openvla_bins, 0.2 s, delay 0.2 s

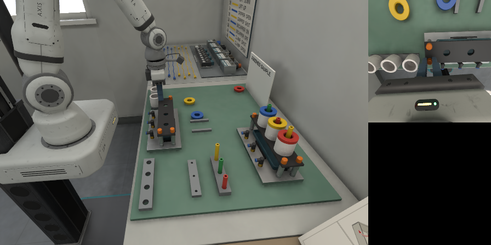R -94 -106 796, 4 80 60, 14 59 -80, 13. Base. Camera 1302, -3 -80 -59

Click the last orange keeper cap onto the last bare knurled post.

129 132 130 128 128 128 0 128 128 128
